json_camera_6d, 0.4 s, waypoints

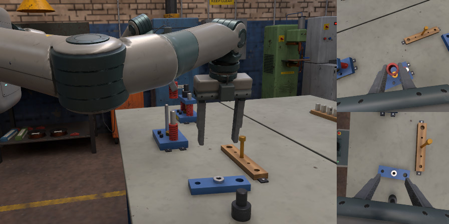R 127 67 752, 1 90 43, 99 -6 11, 78. L 21 -97 1127, 48 85 19, -2 23 -97, 34. Base. Camera 398, -3 -97 -24
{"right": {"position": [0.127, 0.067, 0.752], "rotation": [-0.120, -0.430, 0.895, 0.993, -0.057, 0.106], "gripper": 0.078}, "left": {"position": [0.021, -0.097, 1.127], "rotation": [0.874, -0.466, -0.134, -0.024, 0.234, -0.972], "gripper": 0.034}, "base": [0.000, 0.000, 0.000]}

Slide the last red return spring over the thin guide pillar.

{"right": {"position": [0.129, 0.091, 0.765], "rotation": [-0.600, -0.305, 0.740, 0.799, -0.165, 0.579], "gripper": 0.078}, "left": {"position": [-0.008, -0.086, 1.192], "rotation": [0.874, -0.478, -0.084, 0.032, 0.229, -0.973], "gripper": 0.024}, "base": [0.000, 0.000, 0.000]}
